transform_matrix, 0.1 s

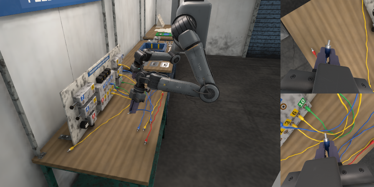R 395 -85 243, 29 -23 -93, -62 -78 0, 14. L 292 365 233, 24 30 -92, 76 -65 -1, 14. Base. Camera 32 1247 871, 20 -85 -49, -97 -22 -2
right matrix: 0.725 -0.625 0.291 0.395 -0.579 -0.781 -0.234 -0.085 0.373 0.001 -0.928 0.243; gripper: 0.014
left matrix: 0.602 0.760 0.244 0.292 0.700 -0.650 0.297 0.365 0.384 -0.008 -0.923 0.233; gripper: 0.014
base: 0.000 0.000 0.000

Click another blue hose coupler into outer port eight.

right matrix: 0.754 -0.583 0.303 0.390 -0.541 -0.813 -0.218 -0.120 0.373 0.001 -0.928 0.251; gripper: 0.000
left matrix: 0.688 0.669 0.280 0.311 0.619 -0.743 0.254 0.313 0.379 -0.001 -0.926 0.236; gripper: 0.000
